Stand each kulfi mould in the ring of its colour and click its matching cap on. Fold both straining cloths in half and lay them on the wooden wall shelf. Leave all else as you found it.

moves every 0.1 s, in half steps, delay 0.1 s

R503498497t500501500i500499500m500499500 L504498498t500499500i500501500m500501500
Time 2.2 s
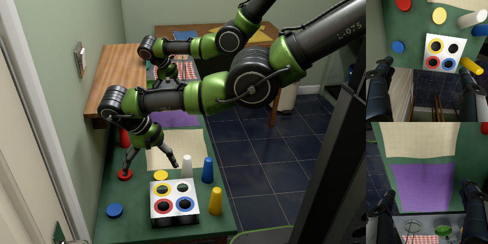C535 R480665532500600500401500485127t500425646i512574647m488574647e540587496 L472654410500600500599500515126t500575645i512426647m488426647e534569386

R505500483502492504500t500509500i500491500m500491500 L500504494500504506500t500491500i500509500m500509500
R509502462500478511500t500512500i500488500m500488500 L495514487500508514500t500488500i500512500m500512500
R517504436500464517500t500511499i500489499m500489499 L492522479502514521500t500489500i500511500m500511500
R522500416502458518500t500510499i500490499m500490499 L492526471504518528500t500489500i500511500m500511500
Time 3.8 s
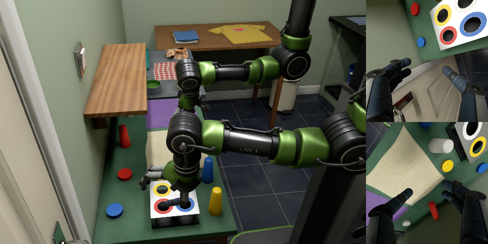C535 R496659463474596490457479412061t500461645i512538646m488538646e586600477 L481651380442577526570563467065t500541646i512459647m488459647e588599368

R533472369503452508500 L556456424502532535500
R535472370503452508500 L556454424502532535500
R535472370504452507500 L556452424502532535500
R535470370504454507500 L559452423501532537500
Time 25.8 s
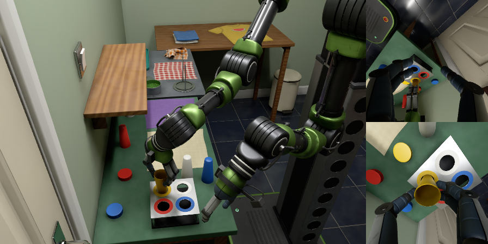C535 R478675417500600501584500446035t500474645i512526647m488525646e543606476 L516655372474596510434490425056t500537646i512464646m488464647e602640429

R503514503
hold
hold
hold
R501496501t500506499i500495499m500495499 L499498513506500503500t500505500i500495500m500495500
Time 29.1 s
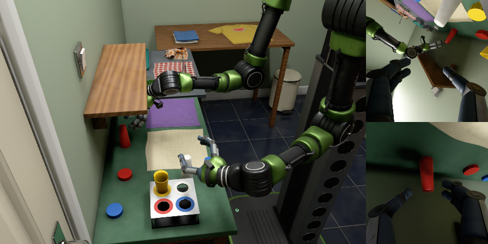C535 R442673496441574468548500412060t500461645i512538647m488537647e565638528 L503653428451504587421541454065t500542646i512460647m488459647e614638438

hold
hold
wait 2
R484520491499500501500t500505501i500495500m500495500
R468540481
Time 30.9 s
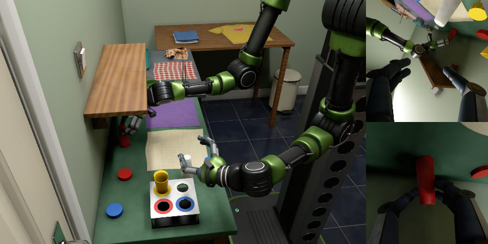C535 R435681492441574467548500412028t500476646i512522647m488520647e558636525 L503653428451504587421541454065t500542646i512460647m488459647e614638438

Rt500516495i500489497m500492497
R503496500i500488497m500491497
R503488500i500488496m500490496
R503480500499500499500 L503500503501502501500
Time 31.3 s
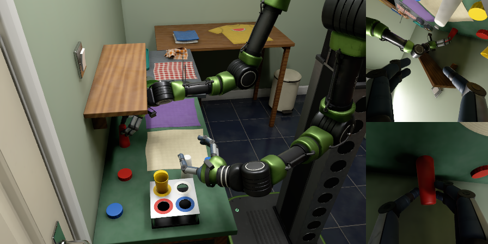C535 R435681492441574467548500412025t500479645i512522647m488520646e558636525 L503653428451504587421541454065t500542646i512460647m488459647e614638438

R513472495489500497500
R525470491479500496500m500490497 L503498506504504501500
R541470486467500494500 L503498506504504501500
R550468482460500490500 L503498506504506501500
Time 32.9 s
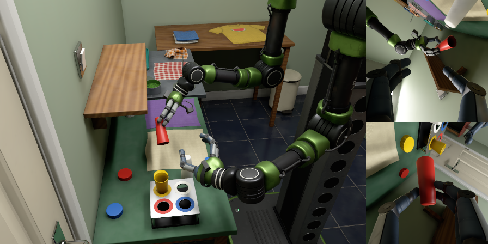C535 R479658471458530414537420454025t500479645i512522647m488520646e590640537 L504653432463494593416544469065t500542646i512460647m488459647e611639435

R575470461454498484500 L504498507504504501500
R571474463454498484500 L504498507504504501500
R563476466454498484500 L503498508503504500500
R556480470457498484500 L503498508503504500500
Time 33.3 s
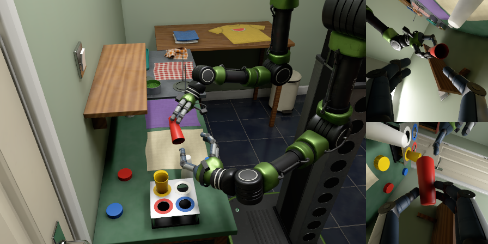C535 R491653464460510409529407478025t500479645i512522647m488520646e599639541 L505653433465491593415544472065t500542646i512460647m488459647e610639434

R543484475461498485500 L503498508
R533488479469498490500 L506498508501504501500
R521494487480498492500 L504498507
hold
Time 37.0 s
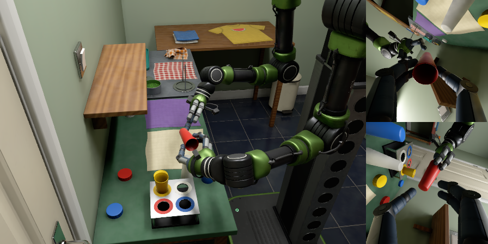C535 R503654463472516405535410474051t500466646i512533647m488533647e604638543 L501653432474523594416542466034t500525645i512474647m488474647e605640430

R525518485540482519500t500497500 L496504444453504489500
R528520482542482520500 L493506444453504489500
R526520481543482519500 L493506444453504486500
R529520478541484517500 L490506444453504486500
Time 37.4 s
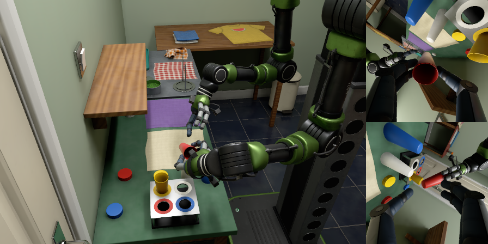C535 R507658460479537409549424458056t500463646i512536647m488536647e602638545 L500655422479550584418538457034t500525645i512474647m488474647e599640426

R528518477541484517500 L489506445453504486500
R528520474540484519500 L486508448454504487500
R528520474540482519500 L482508450453504489500
R528520474540482519500 L477508451453504489500
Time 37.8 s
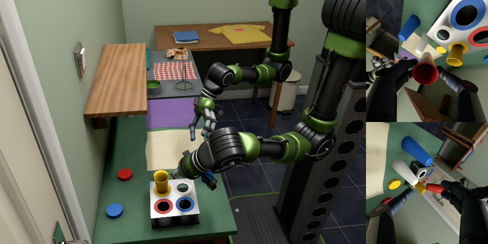C535 R513663455483558421562444445056t500463646i512536647m488536647e597639545 L497657411486575565420530448034t500525645i512474647m488474647e592640422

R528520474541482517500 L475508457453504489500
R526520475541484517500 L469508460453502489500
R525518474540484519500 L464508466453502489500
R523516475540484519500 L460508473453502489500
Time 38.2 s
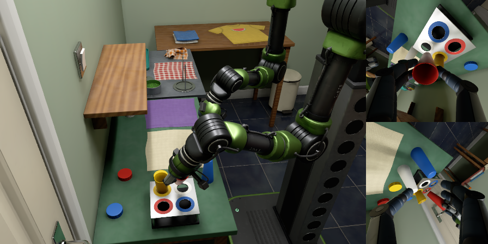C535 R516666451483573434572463441056t500463646i512536647m488536647e591640543 L492659404492589544420521443034t500525645i512474647m488474647e584639420

R522514477540482519500 L456508480452502490500
R521514481541482517500 L454508487452502490500
R519512483541482517500 L456508491453502491500
R517510485537484516500 L460508495457502493500
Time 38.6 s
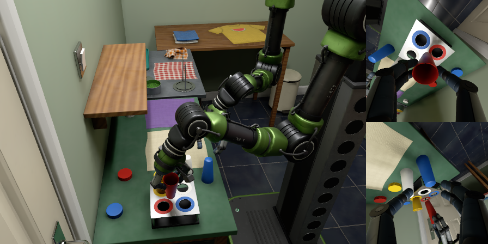C535 R520670448480586454582489443056t500463646i512536647m488536647e587640537 L483662400500599514421508440034t500525645i512474647m488474647e577638421

R512506487533486515500 L469508498463502495500
L480504501476502496500
R504500498509496505500
hold
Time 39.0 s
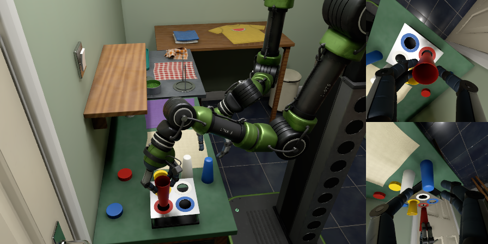C535 R521670446477590463585499447056t500463646i512536647m488536647e585640533 L480663399502600501420502440034t500525645i512474647m488474647e573637422

hold
R501498501500500500500
hold
Lt500488497
R498514496t500505500i500495500m500495500 L503504503
R493538485 L502514504
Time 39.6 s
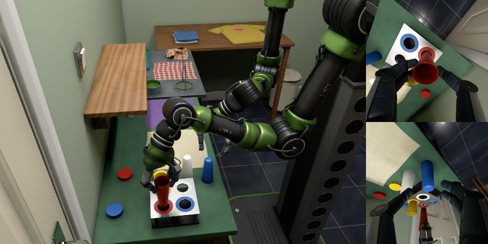C535 R521671446477590463585500447054t500464646i512535647m488535647e585640533 L480663399502600501420502440034t500525645i512474647m488474647e573637422

R488554478t500505500i500495500m500495500 L502530504
R487556479t500505500i500495500m500495500 L502544504
R491542486t500505500i500494500m500495500 L501554501
R496522493500500500500t500505500i500494500m500495500 L504556501
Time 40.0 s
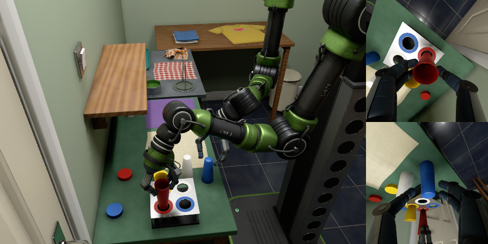C535 R519679443477590463585500447043t500470646i512529647m488529647e583640531 L480668400502600501420502440034t500525645i512474646m488474647e575637423

Rt500505500i500494500m500495500 L503548500
Rt500505500i500494500m500495500 L501534501
Rt500505500i500494500m500495500 L501520501
Rt500505500i500494500m500495500 L501510501
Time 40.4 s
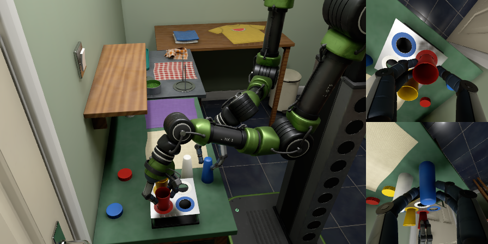C535 R518681442477590463585500447030t500476646i512522647m488523647e583640531 L480676400502600501420502440034t500525645i512474646m488474647e577638423

Rt500501500i500499500m500495500
Rm500495500
Rt500504499i500496499m500498500
Rt500510497i500492497m500496498
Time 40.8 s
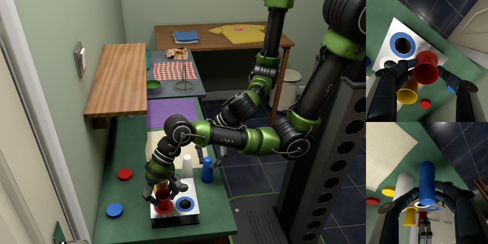C535 R518681442477590463585500447027t500476646i512521647m488519647e583640531 L480677400502600501420502440034t500525645i512474646m488474646e577638423

Rt500512496i500490497m500494497
hold
R503494500 L501498501t500494499i500506499m500506499
R503486500t500509497 L501496501t500499500i500501500m500501500
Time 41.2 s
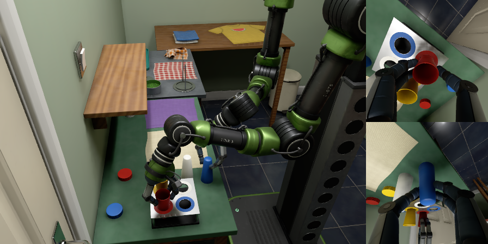C535 R518681442477590463585500447025t500479645i512521647m488520646e583640531 L480677400502600501420502440034t500525645i512474646m488474646e577638423

R501476501497500500500 L501488501t500501500i500498500m500498500
R497472506490500499500 L501480501t500502500i500497500m500497500
R495470509483500498500 L501464501t500503500i500496500m500496500
R492470512473498496500 L503448503t500509500i500492500m500492500
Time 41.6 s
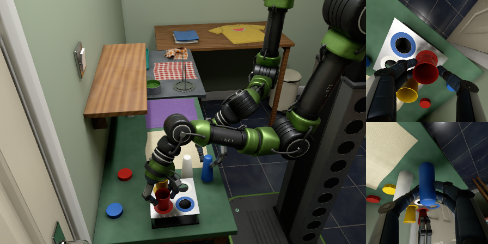C535 R518677443478589459585497447025t500479645i512521647m488520646e584640532 L480674400502600501420502440040t500528646i512471647m488471647e577638423

R491468516466498495500 L506438503508498500500t500514500i500487500m500487500
R489470517462496494500 L510436507523498502500i500490500m500490500
R488468519457498495500 L516442509535498503500
R486468520455498496500 L523448514543498505500
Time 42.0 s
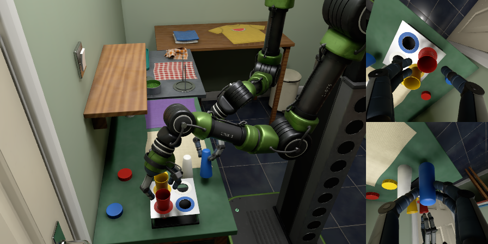C535 R516671445482579441585483451025t500479645i512521647m488520646e588640540 L481664401501599511421507440064t500541646i512460647m488460647e575637421

R486468520453498494500 L529456516547498506500
R485470522453498494500 L533460520548498507500
R485472522453498494500t500510497i500490497m500493498 L536466523548498507500
R485472522452498496500 L539468526548498504500
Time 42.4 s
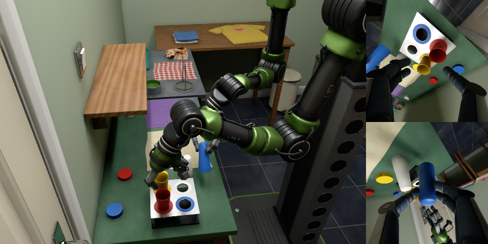C535 R513666448485560421585467459025t500479645i512521647m488520646e595639546 L486657405496592538421521443065t500542646i512459647m488459647e577638419

R486472520452498496500 L542472529548498504500
R486472520452500496500 L542474531548498507500
R486474520452500493500 L543480533548498507500
R486472517452500493500 L543482533548500507500
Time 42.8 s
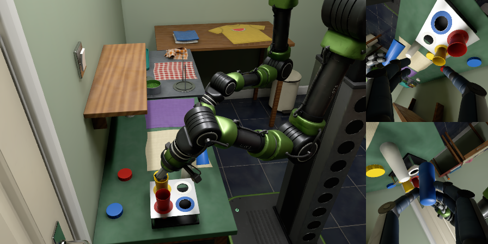C535 R511661450487539409584456469025t500479645i512521647m488520646e602638548 L492653410493580560421532448065t500542646i512459647m488459647e582639418

R486474517452500493500 L545484534550500506500
R488474516452502496500 L542486534548500504500
R489476514452504496500 L542488534548500504500
R492476512453504494500 L541490536547500506500
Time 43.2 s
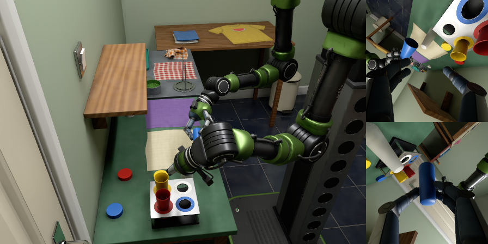C535 R508656453488511401582446484025t500479645i512521647m488520646e605638546 L499649416491559580420543459065t500542646i512459647m488459647e589640420

R493476510455504493500 L539494534547500506500
R495476509457504493500 L536496532548498504500
R497478506460504495500 L532498530548498504500
R497480503463504495500 L528498529550498506500
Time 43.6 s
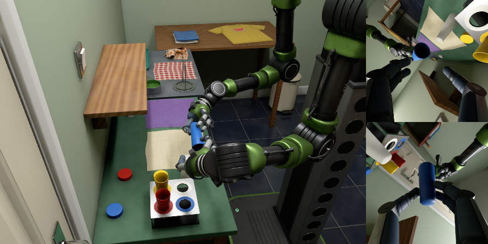C535 R507652454485486402580440497025t500479645i512521647m488520646e606638545 L506648422489533594418551472065t500542646i512459647m488459647e595640424

R500482500469502495500 L521502528547498506500
R503484497476502496500 L516502524544498506500
R506488497483500498500 L510502518533498503500
R504492498 L507500510520498502500
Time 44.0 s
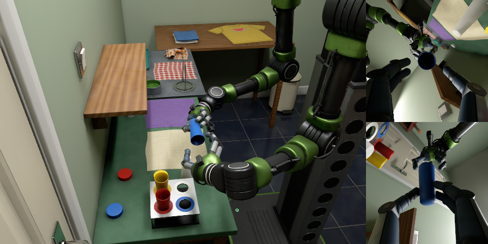C535 R506649454483469406578438506025t500479645i512521647m488520646e605638546 L509648426487506599417554486065t500542646i512459647m488459647e599640427

hold
hold
hold
hold
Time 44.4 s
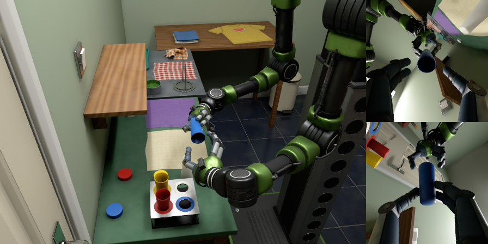C535 R506648454483467407578438508025t500479645i512521647m488520646e605638545 L509648427486500599417554488065t500542646i512459647m488459647e600640427

hold
L501500501
L502500504
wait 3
L496496521499504499500t500496500i500504500m500504500
L491496544497508500500t500495500i500505500m500505500
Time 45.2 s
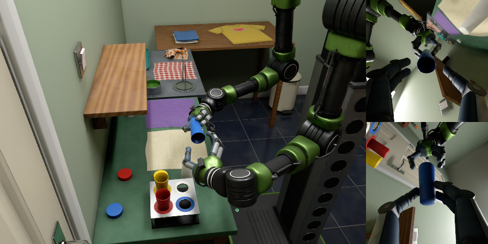C535 R506648454483467407578438508025t500479645i512521647m488520646e605638545 L509648428487500599417554488064t500541646i512460647m488460647e600640427

L490496557t500495500i500505500m500505500
L494498552t500495500i500505500m500505500
L498498534t500495500i500505500m500505500
L500498517500500500500t500495500i500505500m500505500
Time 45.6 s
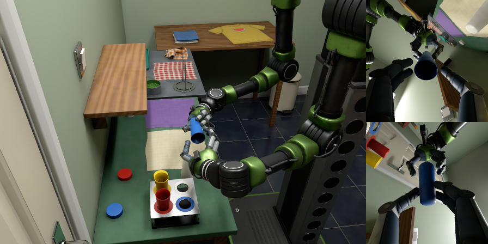C535 R506648454483467407578438508025t500479645i512521647m488520646e605638545 L507647436490501599417554491053t500535646i512465647m488465647e601640428

Lt500495500i500505500m500505500
Lt500495500i500505500m500505500
Lt500494500i500505500m500505500
Lt500494500i500505500m500506500
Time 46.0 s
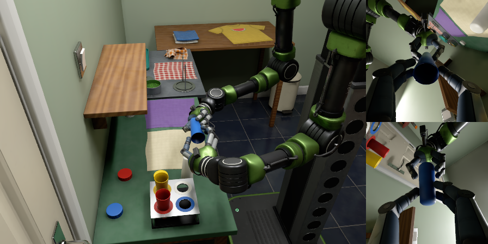C535 R506648454483467407578438508025t500479645i512521647m488520646e605638545 L507647437490501599417554491041t500529646i512471647m488471647e602640428

Lt500494500i500506500m500506500
Lt500499500i500501500m500501500
Lt500494498i500504499m500504499
Lt500489496i500508497m500508497
Lt500486495i500511497m500511497
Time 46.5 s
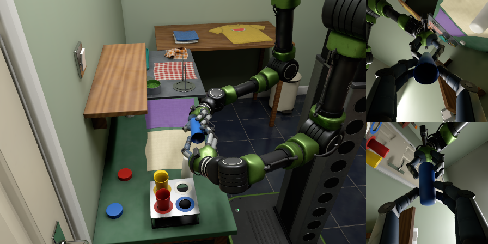C535 R506648454484467407578438508025t500479645i512521647m488520646e605638545 L507647437490501599417554491036t500526646i512474647m488473647e602640428

R503500503t500507498i500492498m500494499 Lm500511497
R505502510t500502499i500497499m500498499 L503500494t500487496i500511497m500511497
R505506518503500500500t500499500i500501500m500501500 L504500487497500500500
R504512525514500502500t500498500i500502500m500502500 L504498479484498496500
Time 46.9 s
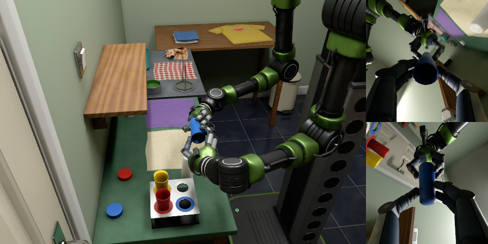C535 R507648455484467407578438508026t500478645i512521647m488520646e606638545 L507647437490501599417554491034t500525645i512474647m488474647e601640428

R502518524530498506500t500497500i500504500m500504500 L501498473470496494500
R499522518541498509500t500496500i500505500m500505500 L499500469460494490500
R498524514545498507500t500489500i500512500m500512500 L498504468456492488500
R495524509547500506500t500488500i500512500m500513500 L495506465453492489500
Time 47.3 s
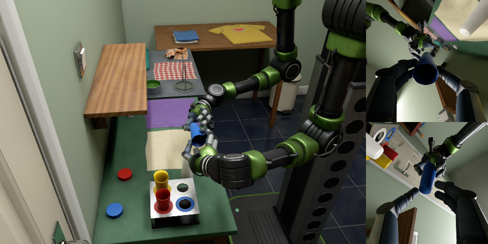C535 R507652458485483403580440498034t500474645i512525647m488524646e608637545 L507648432488519597419555479034t500525645i512474647m488474647e600640427

R494524503548500504500 L493508463453492489500
R493524499550500506500 L492510462453494489500
R494524494550500506500 L490512461454494487500
R494524492548500504500 L488512461454494487500
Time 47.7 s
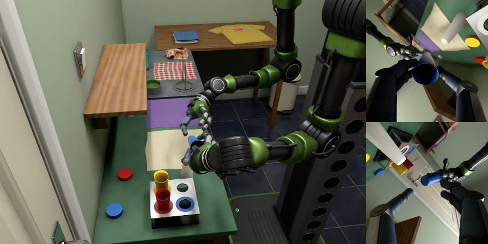C535 R505657459486511402582446482056t500463645i512535647m488535646e606638545 L506650425486546588424552461034t500525645i512474647m488474647e597640425

R494522489548502504500 L488514461453494489500
R494520486548502504500 L488514461453494489500
R495520485550502506500 L488514461452494490500
R494520483550502506500 L486514462453494489500
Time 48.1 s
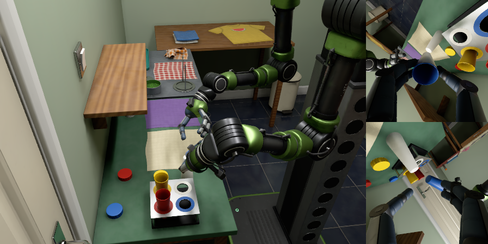C535 R504662456485541410583456466056t500463645i512536647m488536646e601639545 L503654417488572569430543442034t500525645i512474647m488474647e594640424

R495518482550502506500 L485516464453494489500
R494518480548502504500 L485516464453494489500
R495516479548502504500 L486516465453494491500
R497516480548502504500 L486514468453494491500
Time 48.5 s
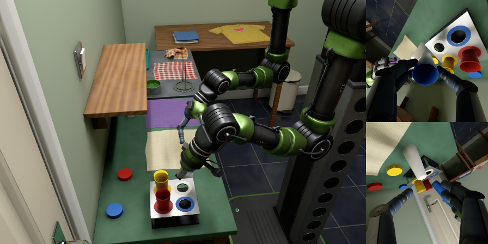C535 R503666454482562424584469455056t500463645i512536647m488536646e592640541 L500657411491587548435531431034t500525645i512474647m488474647e590640423

R498514479548502504500 L486514471453492489500
R498512482548502504500 L489514473453492489500
R500510483548502504500 L491514478453492489500
R500508486548502504500 L492514482454492490500
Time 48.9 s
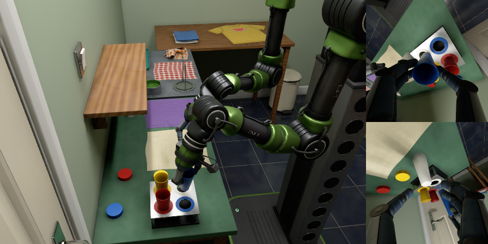C535 R502669450479583448584487447056t500463645i512536647m488536646e584640533 L498661404496598519440512421034t500525645i512474647m488474647e588640424

R500506489544502503500 L495512487460494490500
R501502493531500502500 L498508493473496494500
hold
hold
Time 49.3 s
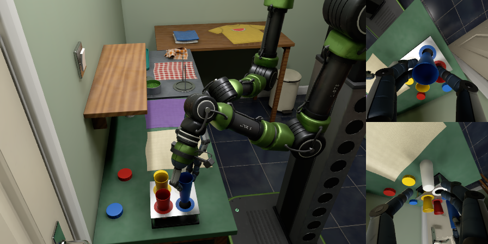C535 R502670449478591466583500445056t500463645i512536647m488536646e579640526 L497663402500600500442500418034t500525645i512474647m488474647e587640425

hold
hold
R494526492t500505500i500494499m500495500 L501510501
R488550483 L500522500501500499500
